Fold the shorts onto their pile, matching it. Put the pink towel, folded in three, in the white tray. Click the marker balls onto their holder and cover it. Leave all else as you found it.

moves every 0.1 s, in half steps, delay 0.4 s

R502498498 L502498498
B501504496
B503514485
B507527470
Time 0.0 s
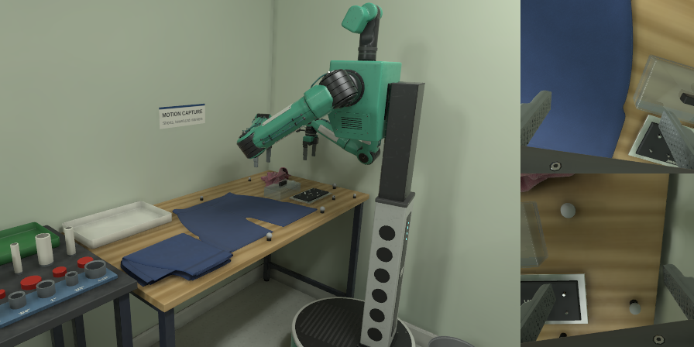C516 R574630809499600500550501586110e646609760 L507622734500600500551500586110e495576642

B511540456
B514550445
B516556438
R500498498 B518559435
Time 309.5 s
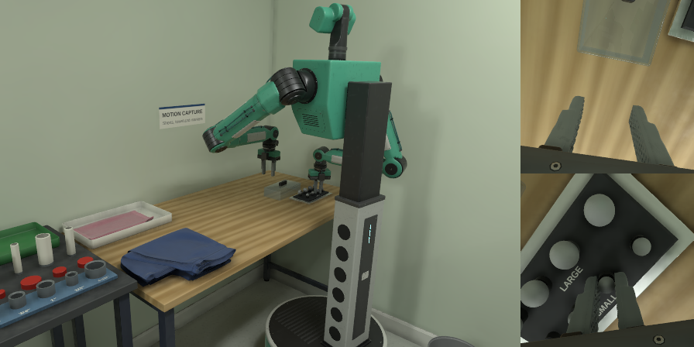C516 R581665758498599510598500518016e661611702 L515638742500600500581500442047e456578670

hold
R500498500
hold
hold
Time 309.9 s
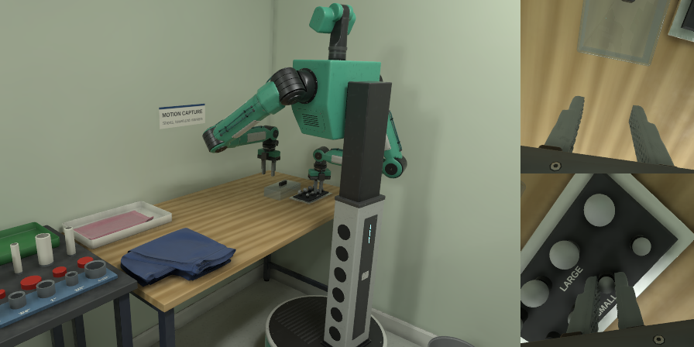C516 R581665758498599510598500518024e661611702 L515638742500600500581500442047e456578670

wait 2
R502482498
R502464498500500500503
R504454497500498500500
R509454496500496500514 L502498500
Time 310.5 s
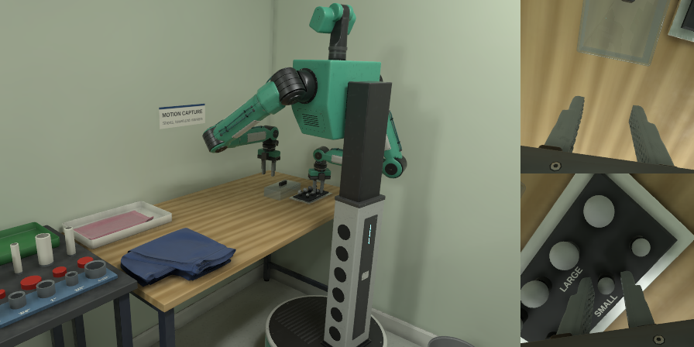C516 R581665758498599510598500518028e661611703 L515638742500600500581500442047e456578670

R531460502502492500500 L507498505
R555470507502488500514 L513500514
R574480512502488500500 L521500524500502500500
R578486513502486500517 L528502529
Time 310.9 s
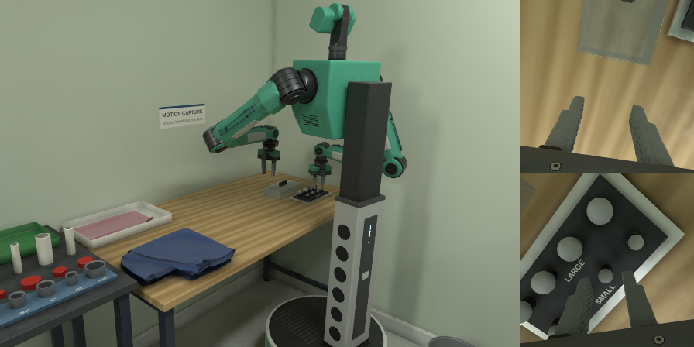C516 R581658758498599510598500519041e662611703 L515638742500600500581500442047e456578670

R576490511504486501500 L529504533
R573494508504486501517 L530508535
R571494506502486502500 L530508535502502500500
R569496506502488500512 L529510533502502500497
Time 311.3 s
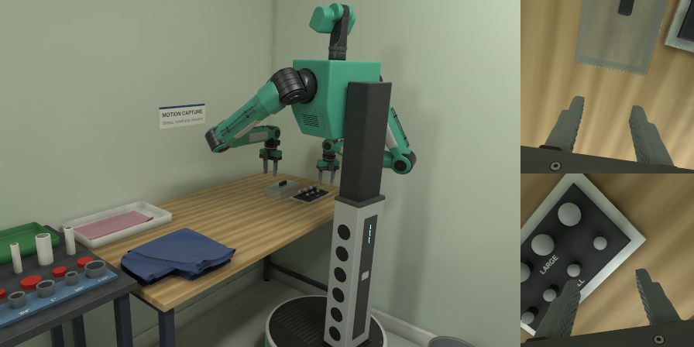C516 R594652760497599511596500526067e672606704 L518638746500600500581499441047e458579673

R564496505502488500500 L527510533
R556496503502490502506 L527512533
R543498501502492502500 L527516533
R529498500 L529520533
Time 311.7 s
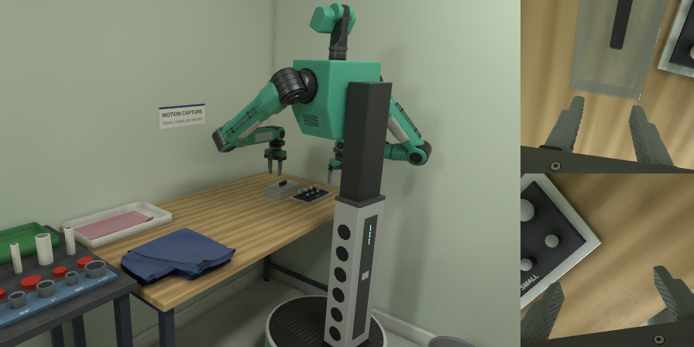C516 R609651763495599513593500536101e688595704 L525640754500600500580500440046e465580681

R514498499502498500500 L527524533500502502500
L525528532500502502496
L519532523
L513534514502500500496
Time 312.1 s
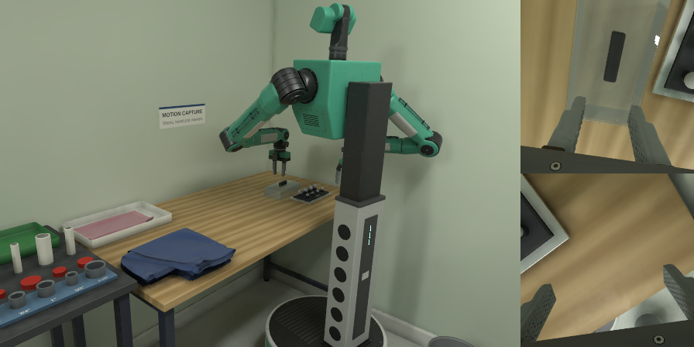C516 R621651764493599514590500543110e699584703 L531644762500600500580499440044e472581688

L507534507
L505532503
L502526500
L502518498
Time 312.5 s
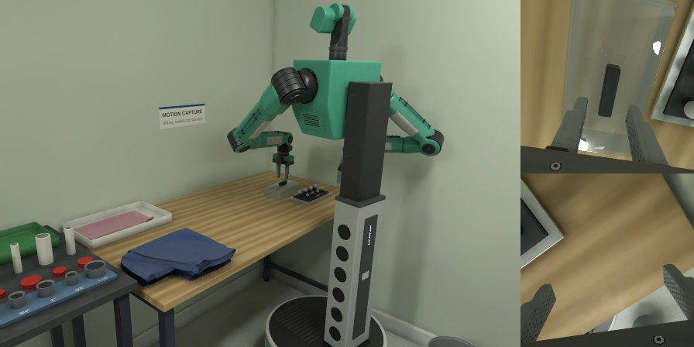C516 R622651764493599514590500543110e700582702 L536650768500600499580500440037e480583693

L500510498
hold
hold
hold
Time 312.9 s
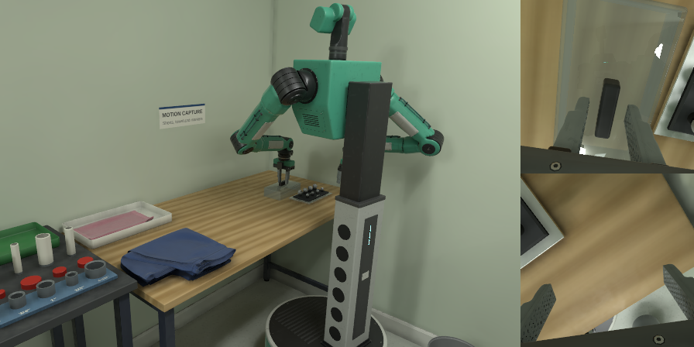C516 R622651764493599515590500543110e700582702 L537657769500600500580500440037e484585694

hold
hold
L498496498
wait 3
L499500496500500500489
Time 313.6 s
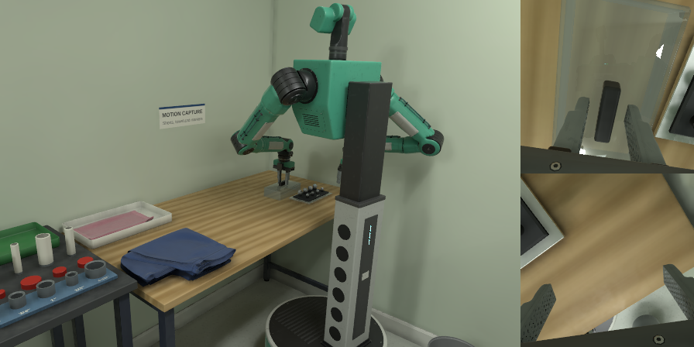C516 R622651764493599515590500543110e700582702 L537658769500600500580500440037e484585694

L499500494500500500463
hold
hold
hold
hold
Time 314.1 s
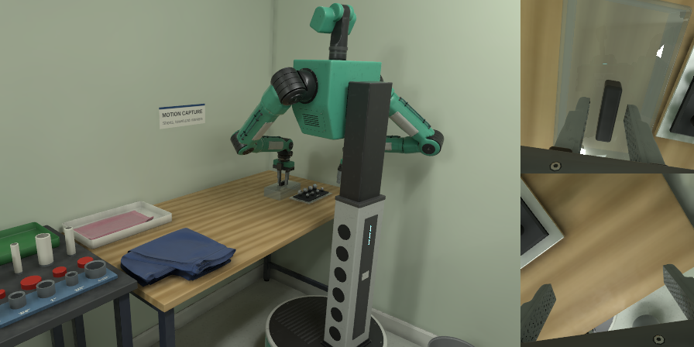C516 R622651764493599515590500543110e700582702 L536658769500600500580500440025e484585694

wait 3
L500488498e495492505
L502476498e491488506
L502464498e489486506
L503456495
L507452496
L513454495
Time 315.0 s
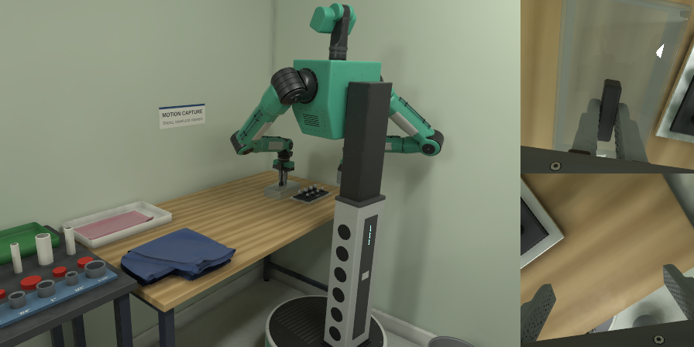C516 R622651764493599515590500543110e700582702 L536657769500600500580500440016e483585694

L527456492500502500500
L537460490
L543470489500502500500
L543482489500502500500
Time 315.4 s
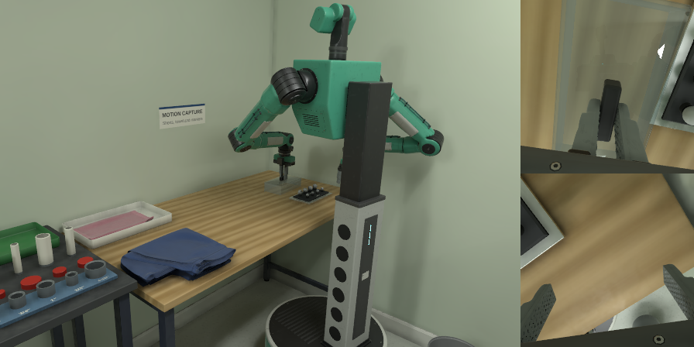C516 R622651764493599515590500543110e700582702 L537649769500600500580500440016e481582695

L544490487500504500500
L546492487
L548494484500502498500
L550494484500504498500
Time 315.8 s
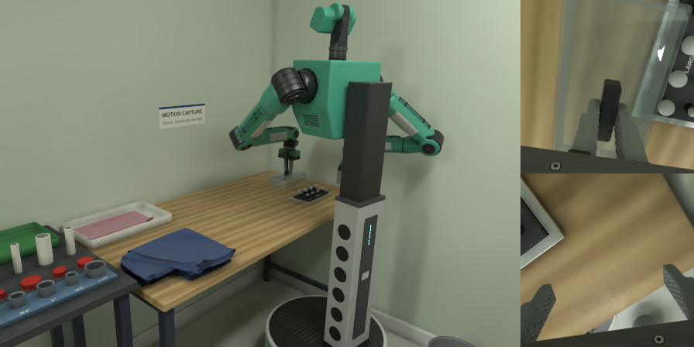C516 R622651764493599515590500543110e700582702 L544641767500600500579500439016e483581697

L550494484
L550496484
L549498482500502500500
L549498480
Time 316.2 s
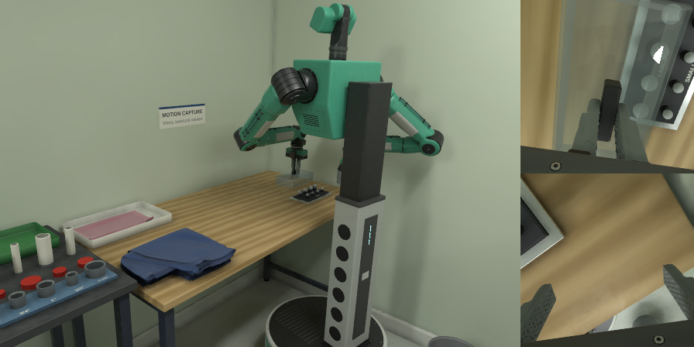C516 R622651764493599515590500543110e700582702 L554640765500600500578500437016e488582699

L551504478
L547512478e528506507
L533518483
L518524488
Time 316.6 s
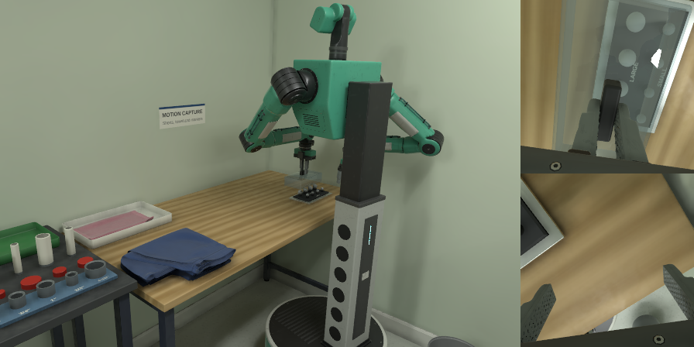C516 R622651764493599515590500543110e700582702 L565640762500600500577500436016e494584701

L507532493
L501534496
L500528498
L499520496
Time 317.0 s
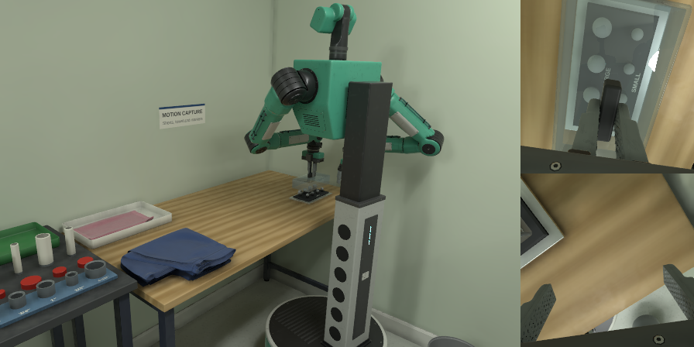C516 R622651764493599515590500543110e700582702 L574642758500600500577500436016e499586702

L502510498
hold
hold
hold
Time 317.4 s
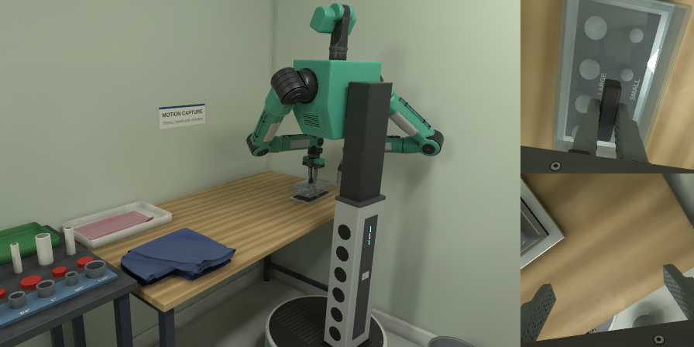C516 R622651764493599515590500543110e700582702 L575650758500600499577499436016e501588700

L497496496502502500500
L495498495502502502500
L495500497
L497502496
L500504498
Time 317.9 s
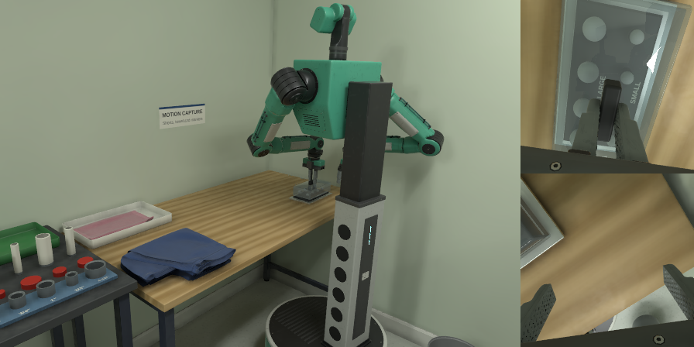C516 R622651764493599515590500543110e700582702 L575652758500600500576500436016e502589700

L500506498
L500506498
L501504496
L502504498
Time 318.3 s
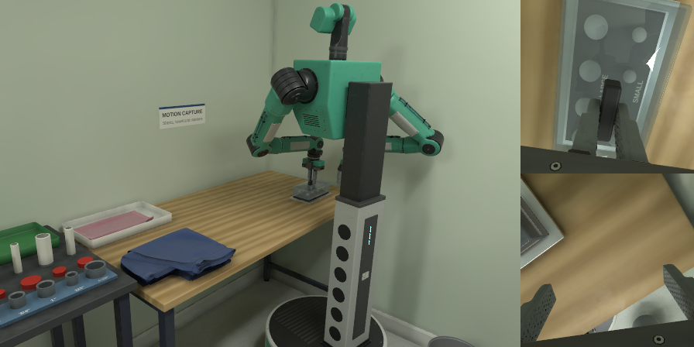C516 R622651764493599515590500543110e700582702 L574652757500600501576501435016e501589699

L500504498
L500504498
L499502496
L499504496
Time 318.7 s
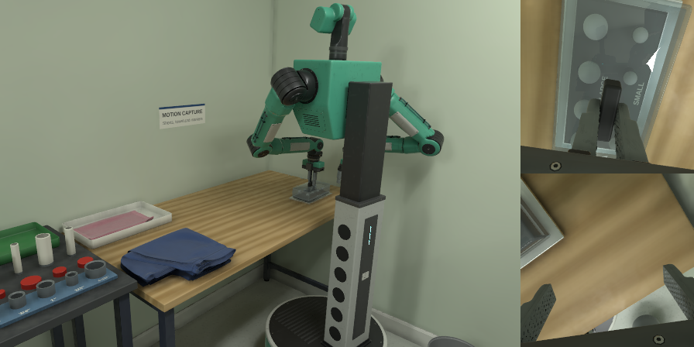C516 R622651764493599515590500543110e700582702 L574654757500600500576500435016e502589699

L499506496
L500496498
hold
hold
hold
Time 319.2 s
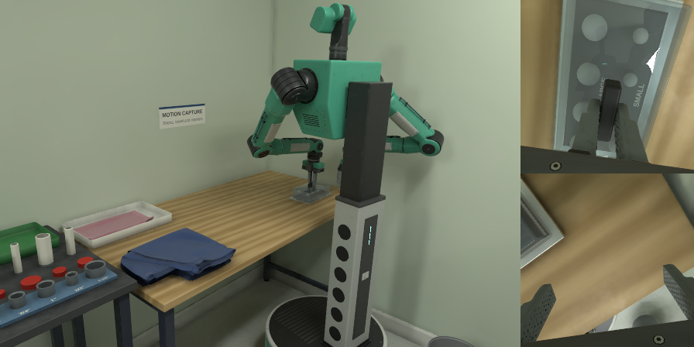C516 R622651764493599515590500543110e700582702 L575655758500600500576500435016e502590699

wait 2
L499500496
L499506496
L499510496
L499512496
hold
L499510496
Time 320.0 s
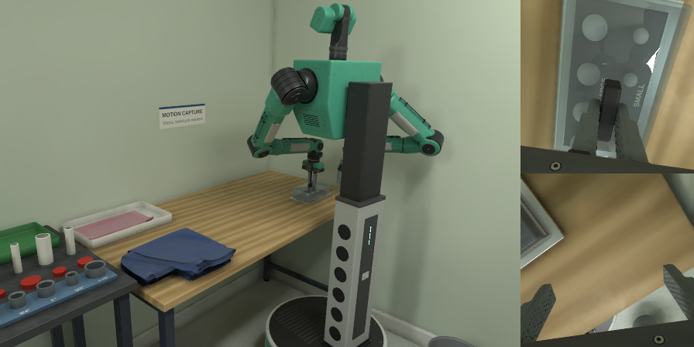C516 R622651764493599515590500543110e700582702 L575655758500600500576500435016e502590699

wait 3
L499508496
hold
hold
L499510496
hold
hold
L500500498
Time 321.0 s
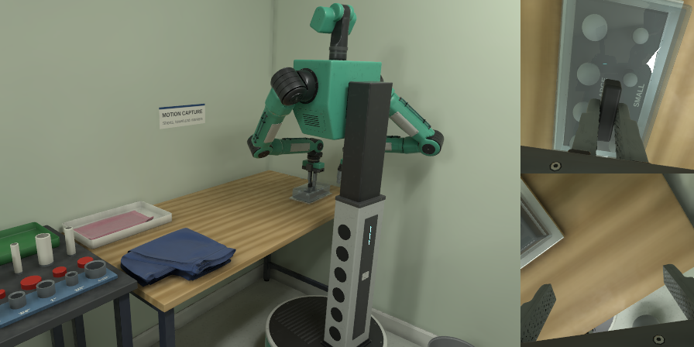C516 R622651764493599515590500543110e700582702 L575655758500600500576500435016e502590699

hold
hold
L499500496500500500520
hold
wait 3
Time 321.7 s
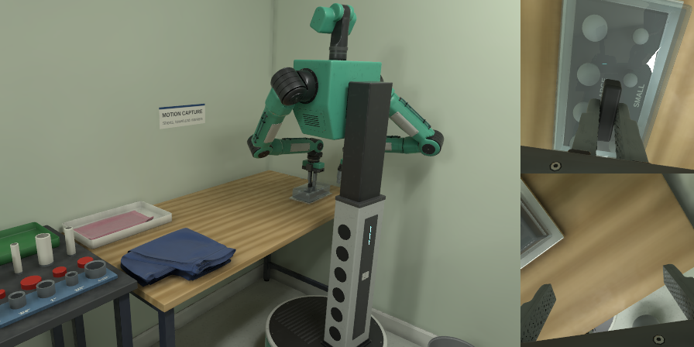C516 R622651764493599515590500543110e700582702 L575655758500600500576500435016e502590699

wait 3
R500492498500504500500 L500478498500500500503
R500486498498506500500 L499458496500500500509
R498478500498510498500 L497444495
R496472501498512498500 L489438488500498500514
R496468501496514499500 L472438473500494500500
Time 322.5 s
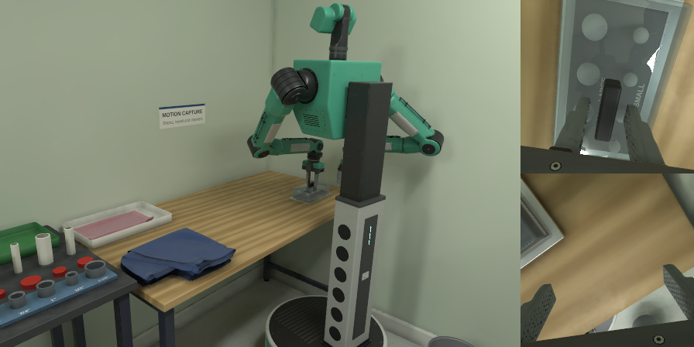C516 R622651764493599515590500543110e700582702 L575655757500600500576500435036e502590699

R496466501496516499500 L452444455500492500514
R496466499495518497500 L435452440500490500500
R494466499495520497500 L425458434500490500508
R496470501496518499500 L428468435498490500500e425494452
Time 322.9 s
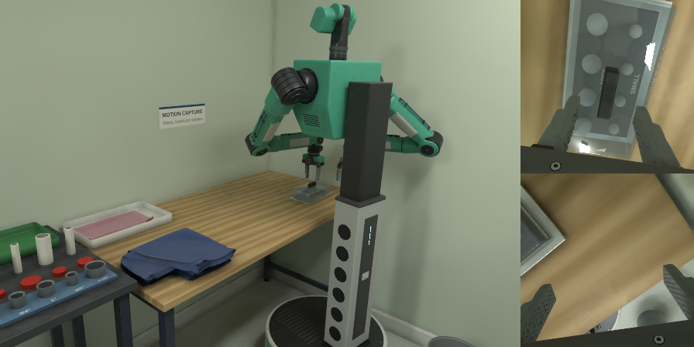C516 R621647764495599513593500537110e699584702 L574644757500600500576500435059e499588700

R498474498496514499500 L432472438498490500507
R500480498496512499500 L433474440498490500500
R498484498496508499500 L433476440500490500507
L432480438500490500500
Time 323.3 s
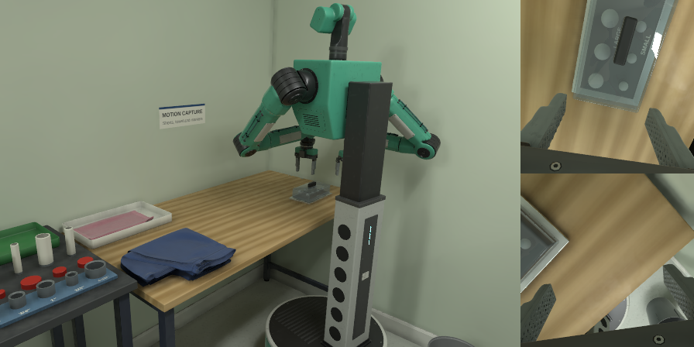C516 R620640765498599510597500524110e696587703 L561634746500600501581500441081e484587692

R500496498500502500500 L430480439498490500508
L428482439498490500500
L430486439500490500505
L436490444500490500500
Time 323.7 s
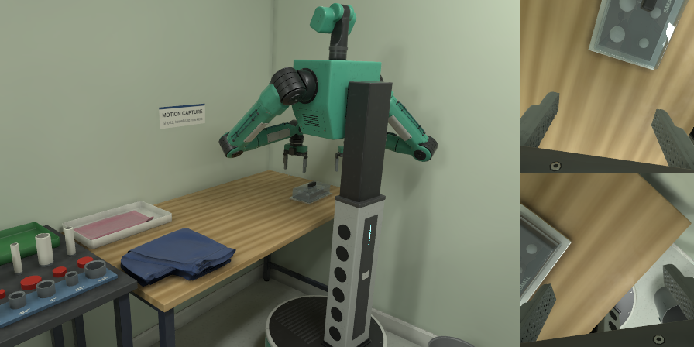C516 R620636765499600507599500515110e693590704 L547628733500600501585500447095e470586680

L443494450498492502500
L458496462498494502500
L470498473500496500500
L485498485
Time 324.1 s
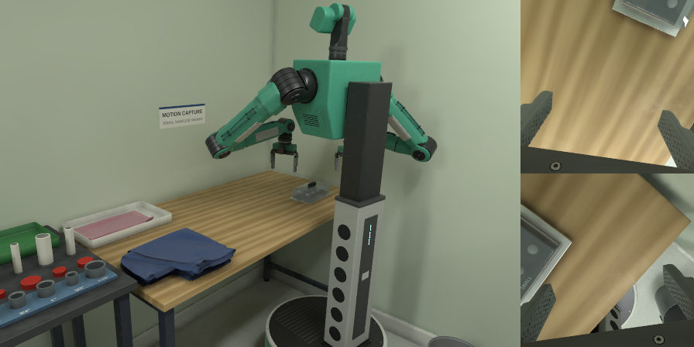C516 R620635765499600507599500514110e693590704 L532625721501600501588500453108e458583664

L494498493500498500500
hold
hold
hold
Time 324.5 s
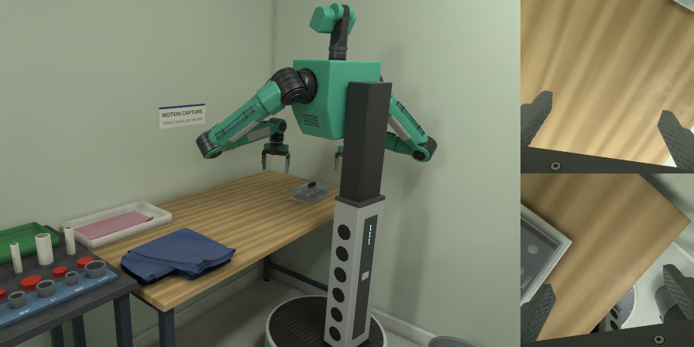C516 R620635765499600507599500514110e693590704 L522624712500600500591500458108e451580653

L502500498
hold
L502500500
L502500500
L502500498
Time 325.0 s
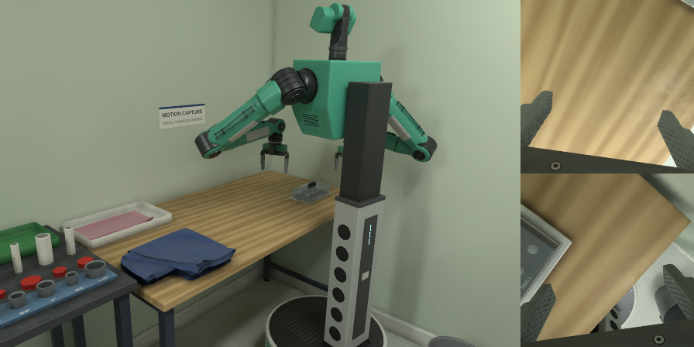C516 R620635765499600507599500515110e693590704 L521624712500600500591500458108e451580652

hold
hold
hold
hold
hold
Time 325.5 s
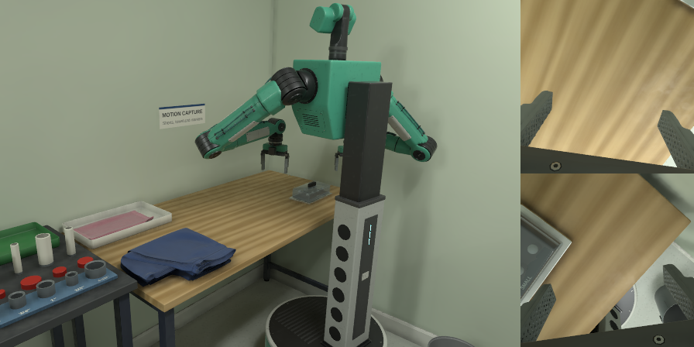C516 R620635765499600507599500515110e693590704 L521624712500600500591500458108e451580652

hold
hold
hold
hold
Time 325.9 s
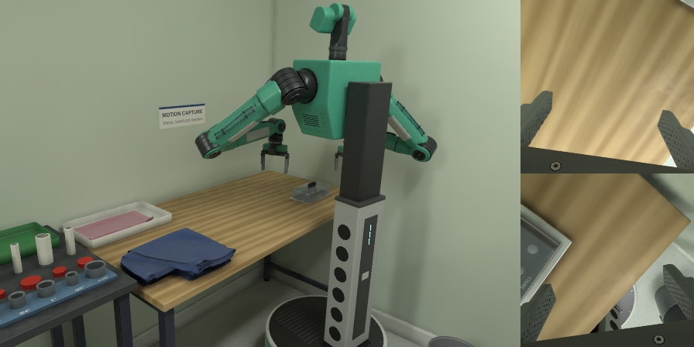C516 R620635765499600507599500515110e693590704 L521624712500600500591500458108e451580652

hold
hold
hold
hold
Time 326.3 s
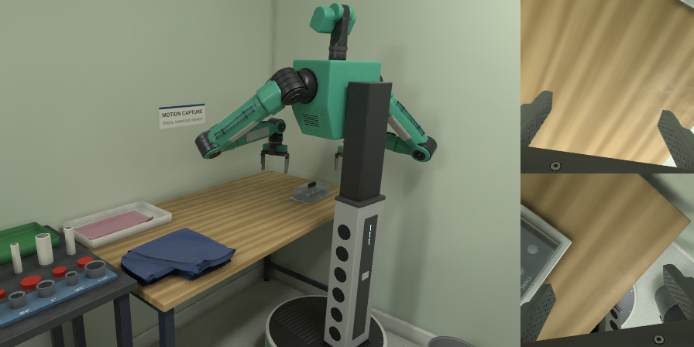C516 R620635765499600507599500515110e693590704 L521624712500600500591500458108e451580652

done
